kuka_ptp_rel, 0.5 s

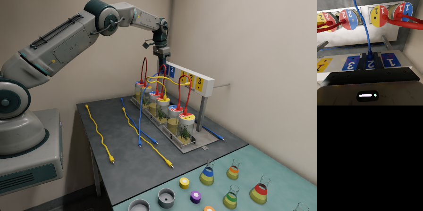R joints -14 51 20 50 -21 71 28, 719 259 260, 19 1 -98, -4 100 0, 21. Torso joints 595. Base. Camera 231 -598 495, 44 79 -43, 89 -46 6

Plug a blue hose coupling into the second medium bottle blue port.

PTP_REL {A1 2.61, A2 -10.56, A3 2.69, A4 20.91, A5 -3.20, A6 0.86, A7 -5.25}
